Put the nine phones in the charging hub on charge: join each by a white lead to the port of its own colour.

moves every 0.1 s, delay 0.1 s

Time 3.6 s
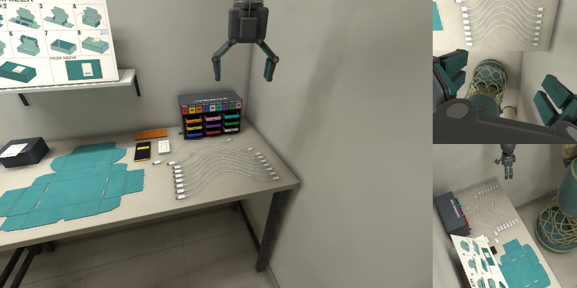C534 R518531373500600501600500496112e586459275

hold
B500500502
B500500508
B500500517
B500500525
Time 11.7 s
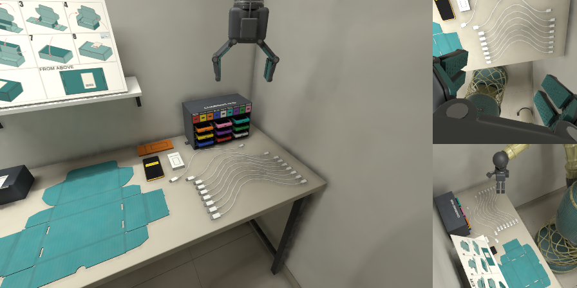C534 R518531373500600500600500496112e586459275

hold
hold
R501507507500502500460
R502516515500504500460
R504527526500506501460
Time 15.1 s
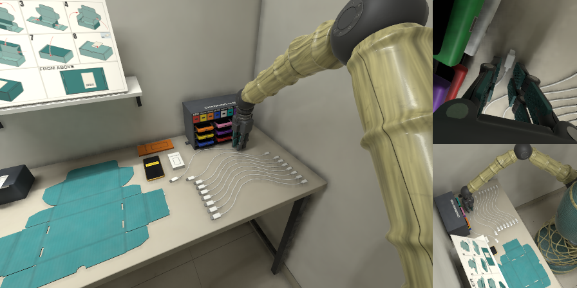C534 R528625437495600507562509422023e562503337

R500499500
R500499500500500500477
hold
hold
hold
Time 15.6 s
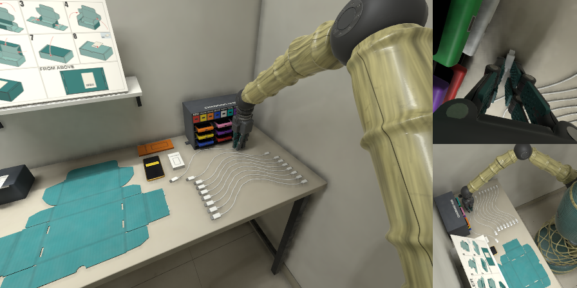C534 R528625437495600507562509422012e563502337

hold
hold
R501492499500497500500
R503485499500491500500
R506482497499482500500
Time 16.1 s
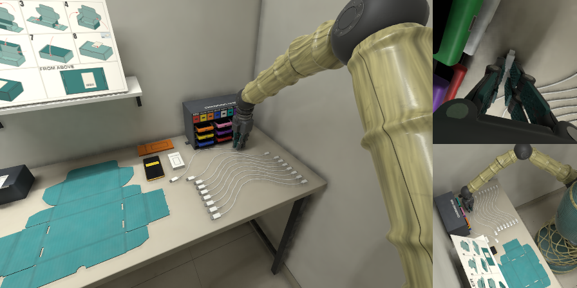C534 R529621437495600507567509426012e565501336

R511483494498474499500e527499497
R516487492498467498500e532501497
R519492491499463498500e533503497
R520496490499462498500e532505497
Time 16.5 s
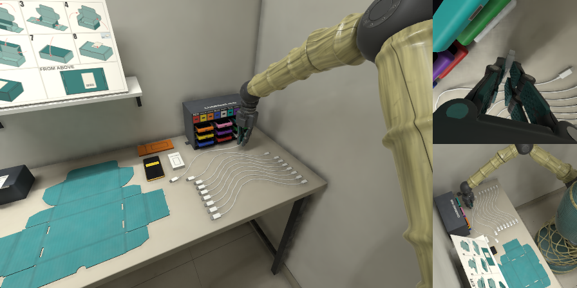C534 R534616435495600503591506459012e578501334

R520497491499462498500e530506497
R519499497500463497500e526510500
R517501504500465497500
R507504512500471498500
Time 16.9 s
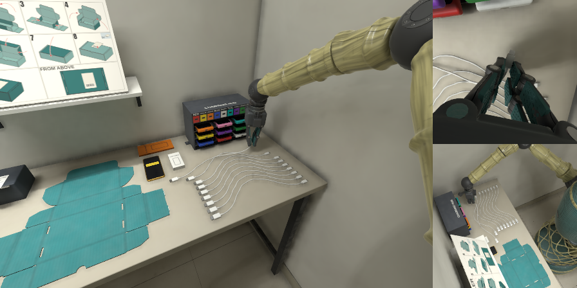C534 R544615433499600500598501522012e589505334

R496504517500478499500
R491505518500488499500
R492504517
R496502510501500500500
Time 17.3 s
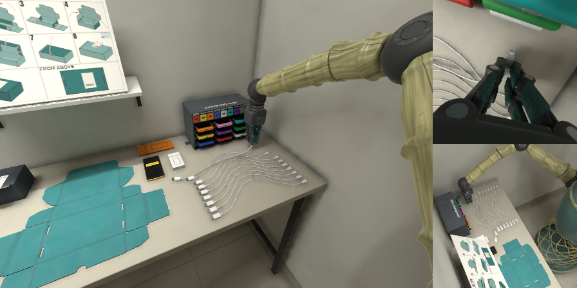C534 R542617439500600499591500541012e587512340

R498500503
hold
hold
hold
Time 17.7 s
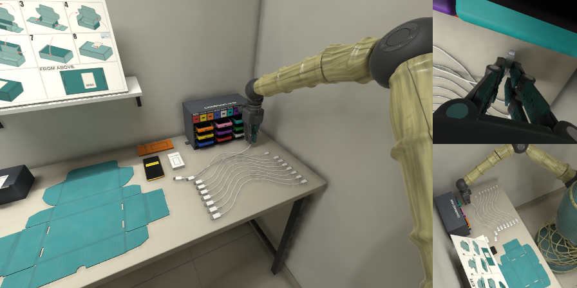C534 R541617441500600500591500541012e586513340

R501500500
R502500501
R502500501
hold
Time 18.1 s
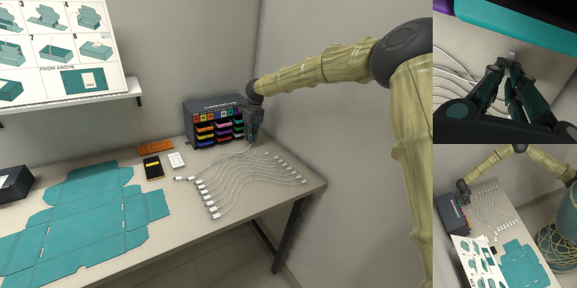C534 R542617441500600500591500541012e586513340

hold
hold
hold
R496499501
R493499502
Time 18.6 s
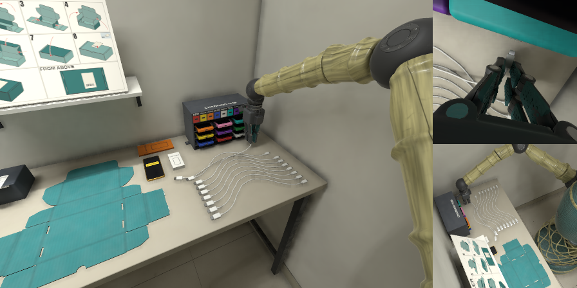C534 R541617442500600500591500541012e586513340

R492499503
R493500503
R495500504
R496500504
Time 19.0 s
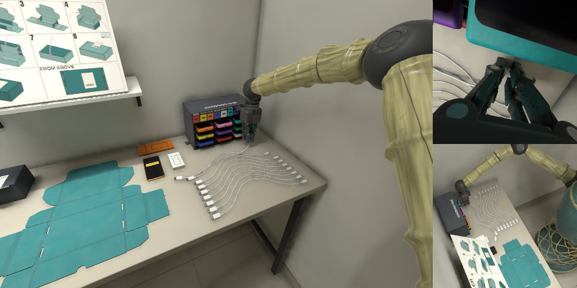C534 R539617443500600500591500541012e583514341

hold
hold
hold
R500499500
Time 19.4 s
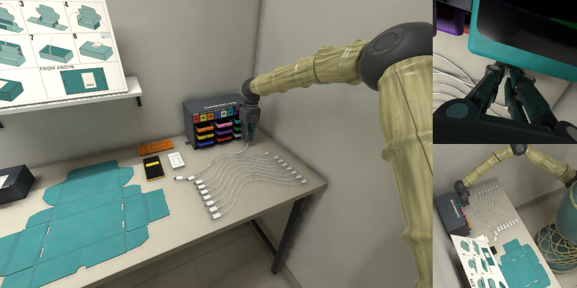C534 R538617444500600500591500541012e583514342

hold
R500499500
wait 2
R499499502
R498500504
R497500505
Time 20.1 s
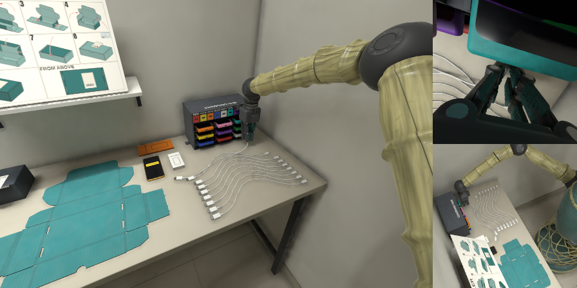C534 R538617445500600500591500541012e582515342

R497500505
R497500506
R496500507
R497500507
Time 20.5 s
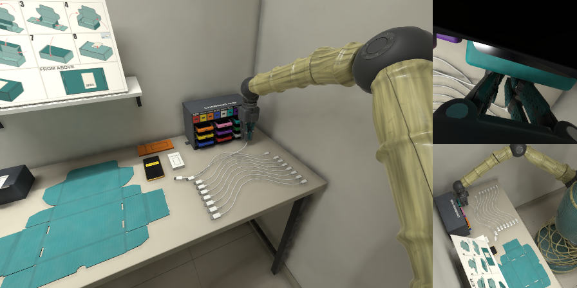C534 R537617446500600499591500541012e580517344

hold
hold
R497500506
R497500507
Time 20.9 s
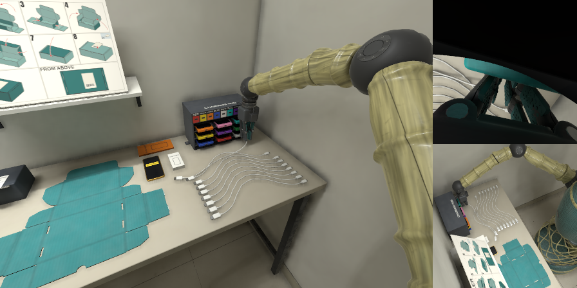C534 R537617447500600498591501541012e580517344

hold
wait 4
R498500505
R499500503
R499500501
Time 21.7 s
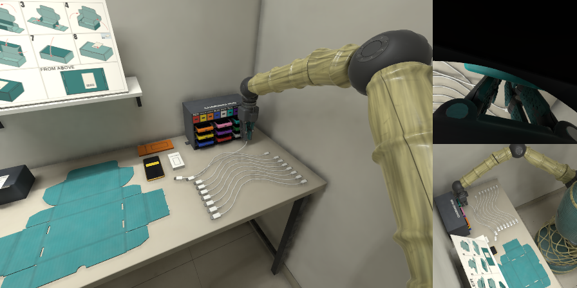C534 R537617447500600499591501541011e580517344

R500499499
hold
R501499499
hold
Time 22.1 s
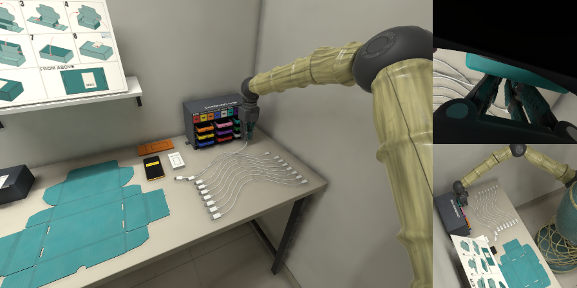C534 R537617446500600500591500541011e581516343

hold
hold
hold
hold
R500499500500500500510
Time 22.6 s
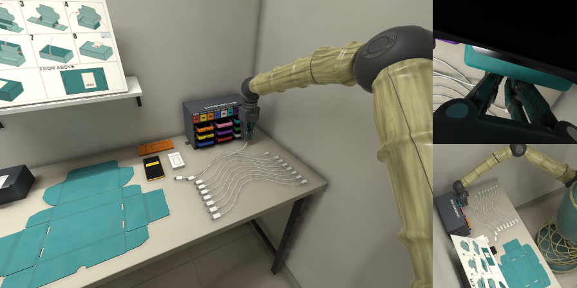C534 R538617446500600500591500541011e581516343

R498499500
R498500500e502502501
hold
R501499499
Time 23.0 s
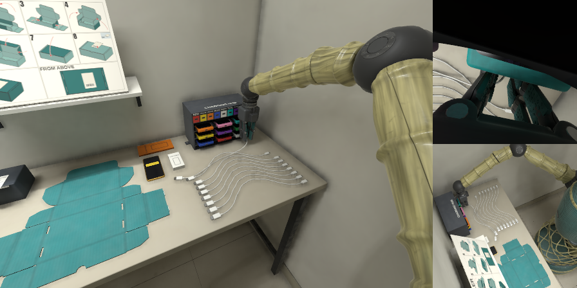C534 R537617446500600500591500541022e582516343

R502492496
R504485491500501500500
R507484483500507500500
R510488477500514500500
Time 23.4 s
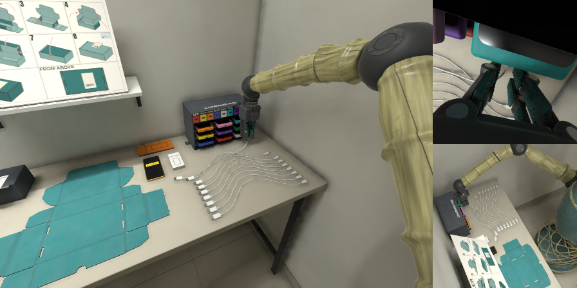C534 R539613443500600500592500539022e584511339

R511492477500524500500
R511494479500533499510e500477484
R512496482499537499500e496479485
R512497484499538500500e492480486
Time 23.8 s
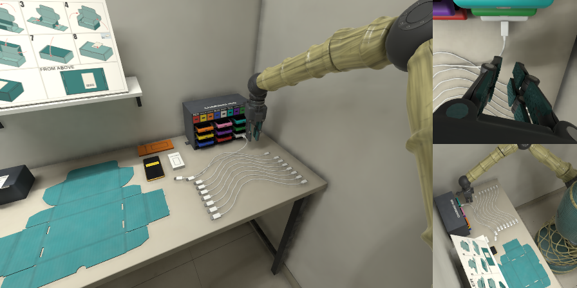C534 R543610433500600501600500499031e585500332

R513498485500538500500e491481487
R513499486500537500500
R515501486500538500500
R515505486499537500500
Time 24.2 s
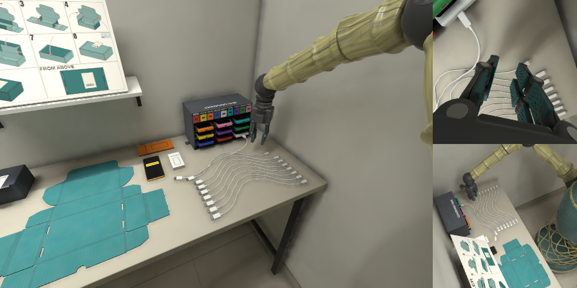C534 R549609427500600501583501444032e580492326

R511510489499533500500
R507514494500528499500e486497500
R503517496500518499500
R501517499500509500500
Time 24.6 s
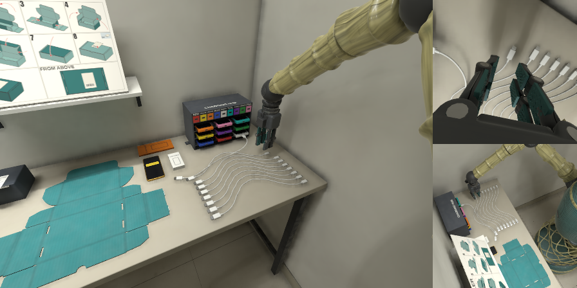C534 R554616423500600500547500412032e575490326

R500510500
R500503500
hold
hold
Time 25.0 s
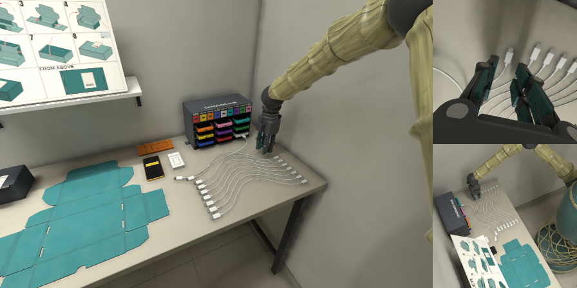C534 R554618423500600500544500410032e574491327

R499507500500500500489
R499514501
R499515500
R499512500
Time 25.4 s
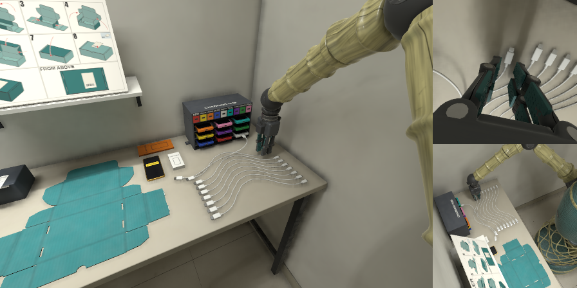C534 R554622423500600500544500410021e573493329

R500507500
R500502500
hold
R499499499500500500479
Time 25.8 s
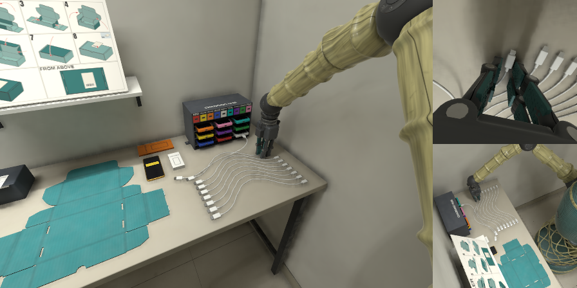C534 R554625423500600500544500410021e573494329

hold
hold
hold
hold
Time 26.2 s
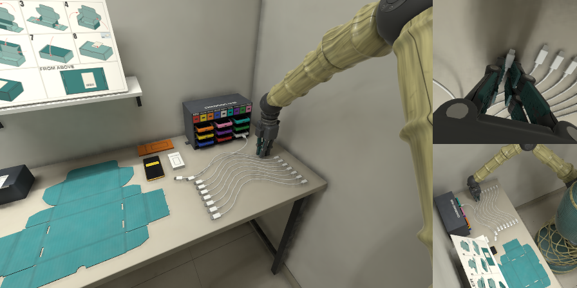C534 R554625423500600500544500410011e573494329

hold
R498492500500498500500
R495485500500495500500
R491481499500488500500
R486483498500479500500
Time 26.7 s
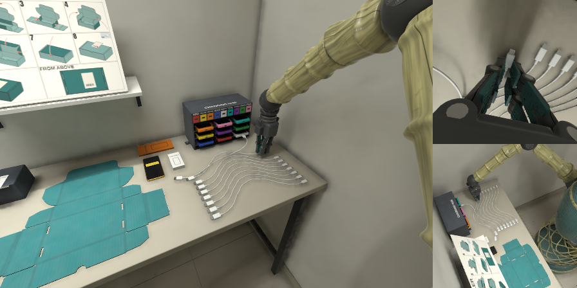C534 R552619423500600500553500415011e574492328

R480488497500472500500e509499498
R476493497500468500500e510503501
R475495497500466500500e510505503
R475497497500465500500e509507504
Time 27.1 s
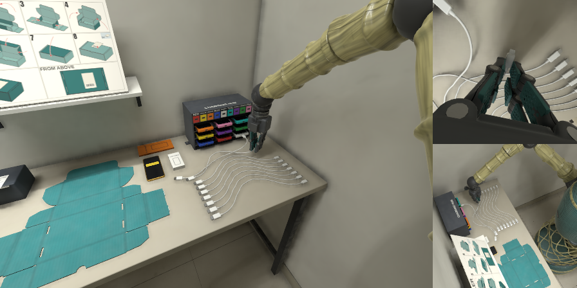C534 R542616421500600500586500449011e578492327

R475498497500465500500e508508505
R475499498499465500500
R475499500500466501500
R474500502500466501500
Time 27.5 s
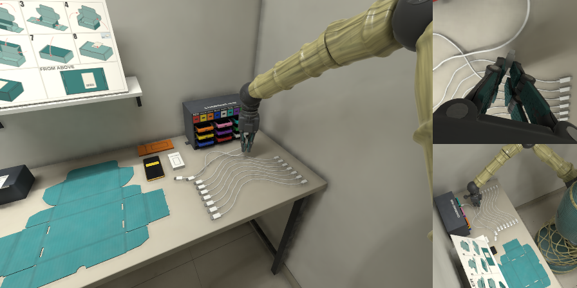C534 R529615421500600500600500507011e580496330

R476501507500470500500
R479502512500475500500e499518514
R484504515500482501500
R490504518500490501500
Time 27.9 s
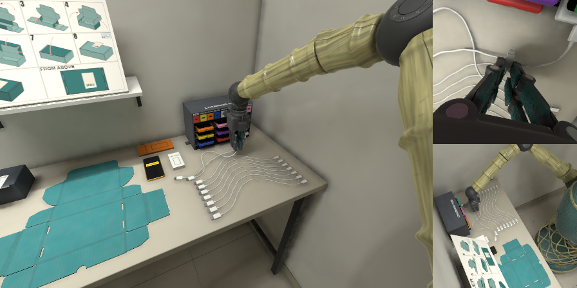C534 R522616425500600500592500538011e580504335

R491504518
R491504515
R495502509
R499500502501500500500
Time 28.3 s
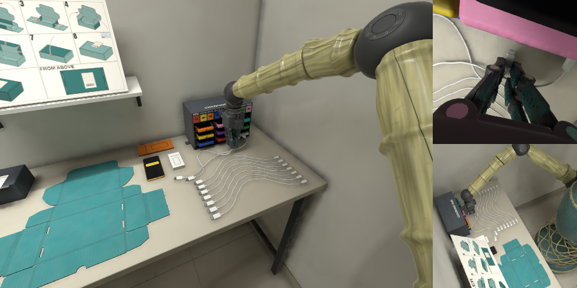C534 R519617432500600500591500541011e576508339

hold
hold
R500500500
R499501501
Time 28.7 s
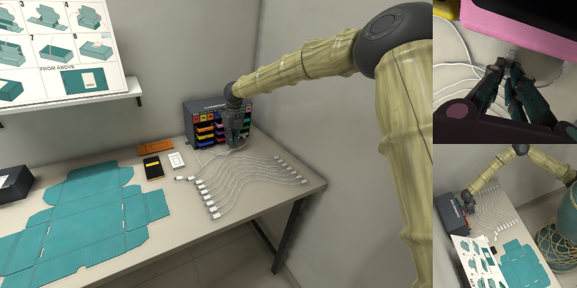C534 R519617432500600500591500541011e576508339

R496501502
R493501503
R494500504
R497499504
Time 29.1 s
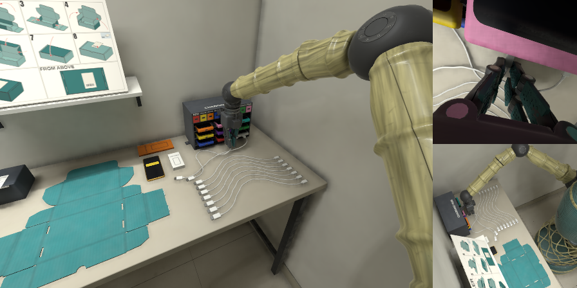C534 R517618433500600500591500541011e574509340

R499499502
hold
hold
R498500502
R497499504
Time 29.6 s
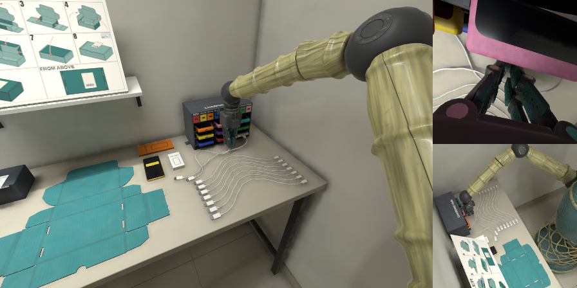C534 R516617435500600500591500541011e573510341

R497500505
R497500506
R496500507
R496500508
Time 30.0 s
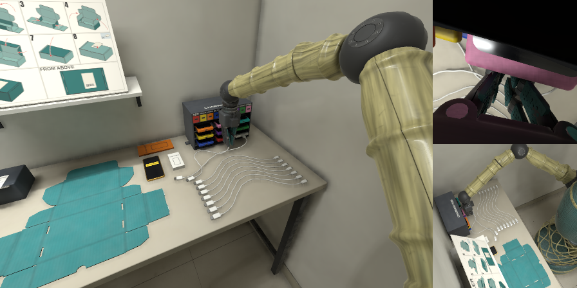C534 R515617436500600499591500541012e571511342

R497500506
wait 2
R498500504
R498500502
R499500501
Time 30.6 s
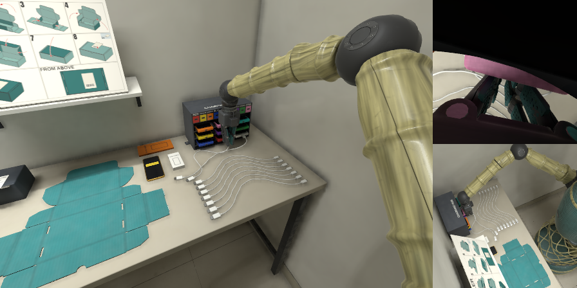C534 R515617436500600499591500541011e571511343

R499500499
R499500499
hold
R500500500
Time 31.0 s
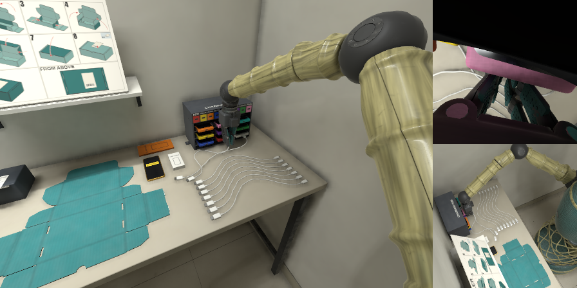C534 R515617436500600500591500541011e572511342

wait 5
R500501499
hold
R499500499
hold
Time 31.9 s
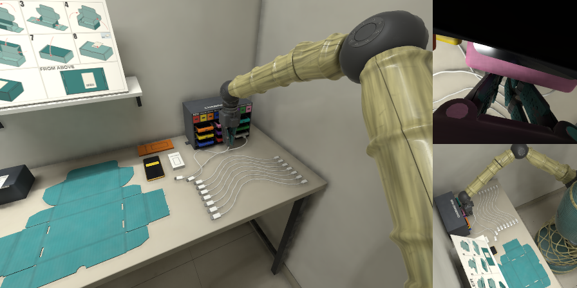C534 R515618436500600501591500541011e572511342

R499501500499500500510
hold
hold
R500499500
R500497499
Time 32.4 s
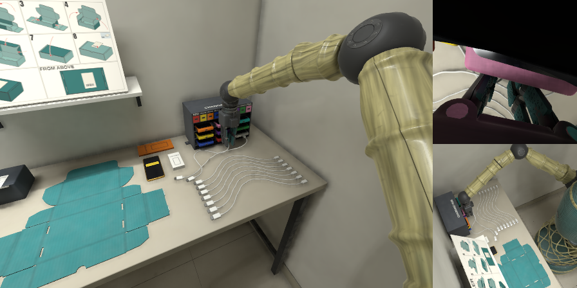C534 R515618436500600500591500541022e572511342

R502492496
R504486491e509489492
R511484479e517481485
R518485470500502500500e522475479
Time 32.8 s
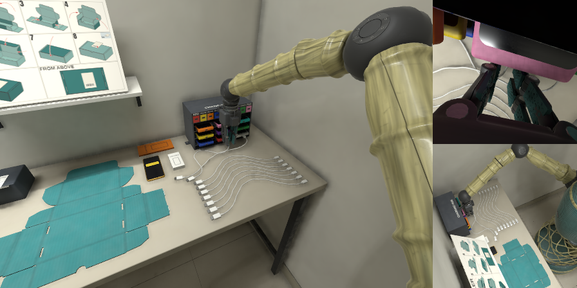C534 R516614433500600500591500541022e576506338

R526490472500513500500e520475478
R531494479500526500510e514478480
R533497485499533500500e508480482
R533498490499536500500e503483485
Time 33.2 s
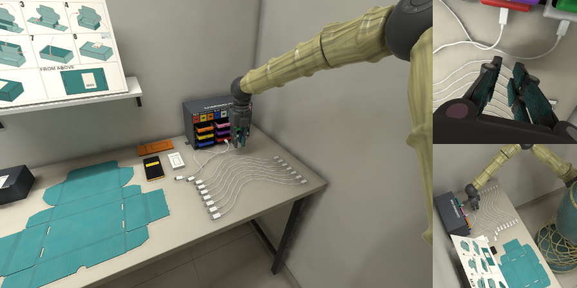C534 R528610422500600501599500516031e582495329

R532499493500538499500e500485487
R531500494500538499500e497486488
R531500495499537500500
R532499495499537500500
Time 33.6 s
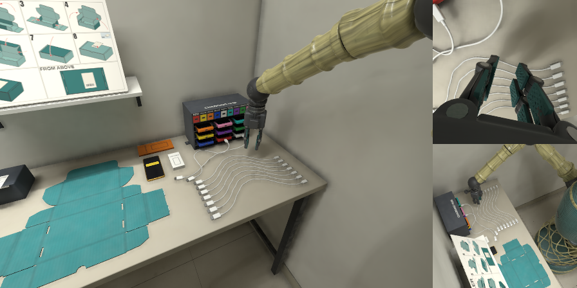C534 R543610419500600500591500459032e582489323

R533502495500537499500
R533503494500535499500e495491492
R530507495500530499500e499495496
R526512496500524500500e499499500
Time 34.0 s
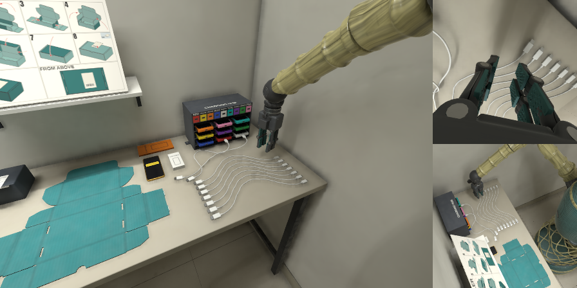C534 R557611416500600500556500417032e581485320

R515517498500513500500e498504504
R504518499e498507507
R500512500e498505505
Re499502502
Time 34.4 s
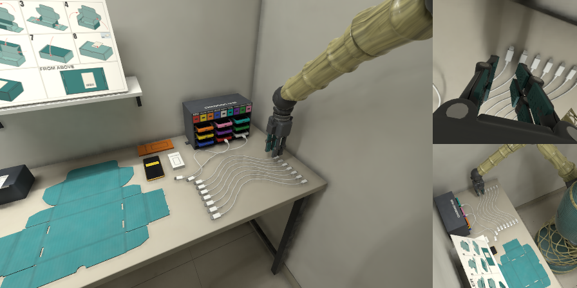C534 R563619416500600500542500409032e580487322

hold
hold
R500504500500500500486
R501507500
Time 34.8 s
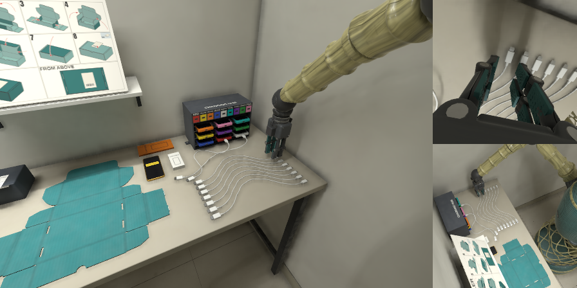C534 R563619416500600500542500409027e580488322

R501509500
R500508500
R499509500
R499509500
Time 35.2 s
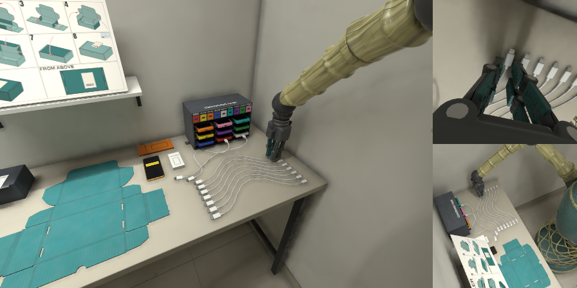C534 R563623416500600500542500409018e580490324

R500506500
hold
hold
R499499500500501500482
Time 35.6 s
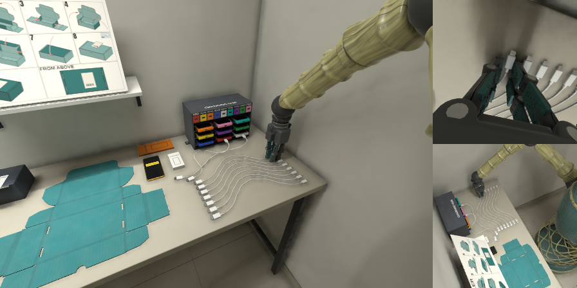C534 R563625416500600500542500409018e579490325

hold
hold
hold
hold
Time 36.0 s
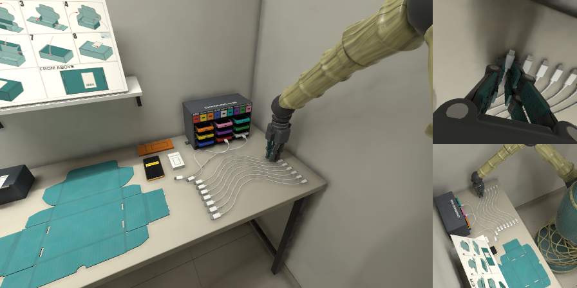C534 R563625416500600500541500409011e579490325

hold
R495492499
R490484499500498499500
R482480498500492499500
R475483497500485500500e500494495
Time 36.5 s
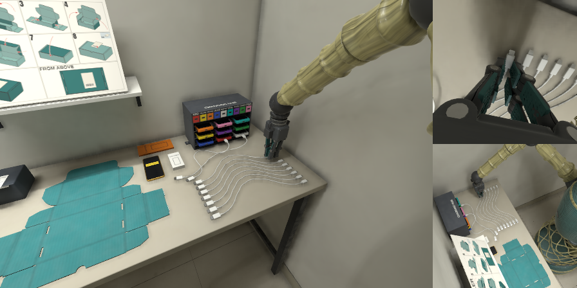C534 R559619415500600500546500411011e577487323

R467488497500477500500e503498498
R460493496500470501500e500502502
R457497495499466501500e499504504
R457498495499465500500e500506506
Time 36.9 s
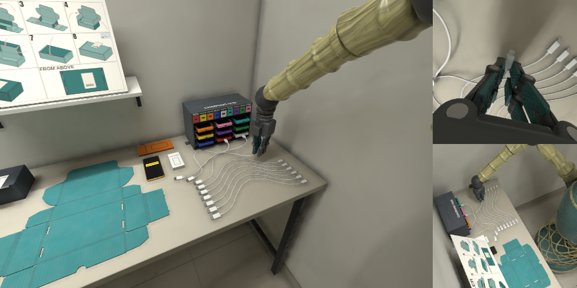C534 R540616413501600500583499444011e577488323

R459499496500464500500
R459499496500464501500
R458499495500464501500
R457499496500464501500e498511510
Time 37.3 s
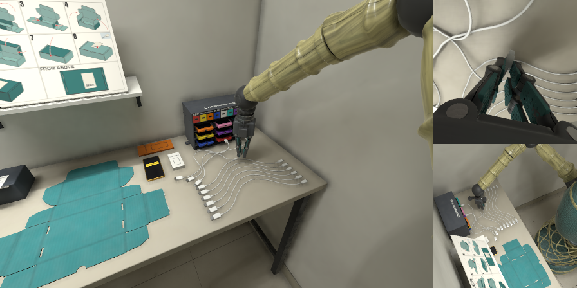C534 R524615412500600500599500490011e575491326

R457499497500466501500e496513512
R458500499500470500500e492513513
R462500505500477500500
R468503510500484500500
